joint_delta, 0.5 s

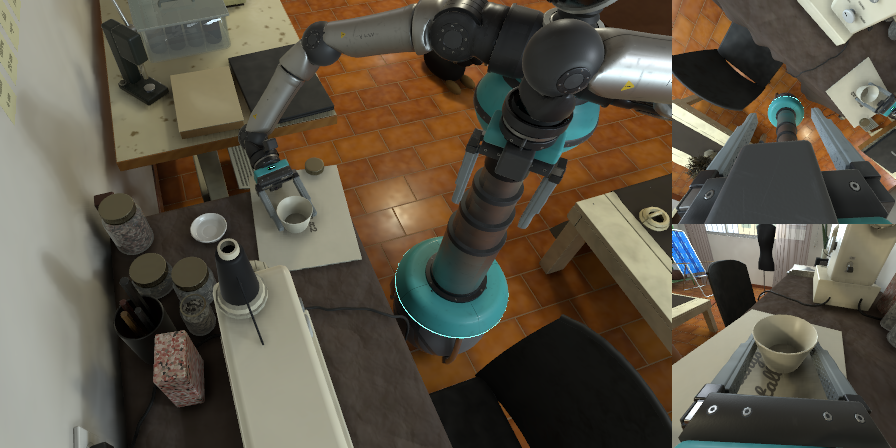R joints 4 73 -53 57 7 76 -138, 312 -381 31, 55 80 -25, 82 -57 0, 71. L joints 128 10 -102 73 127 -98 61, 401 -17 395, 0 0 -100, 0 -100 0, 80. Torso joints 274. Camera 844 -44 895, -53 -24 -82, -44 90 2

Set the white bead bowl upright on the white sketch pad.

R502497500494497502502488
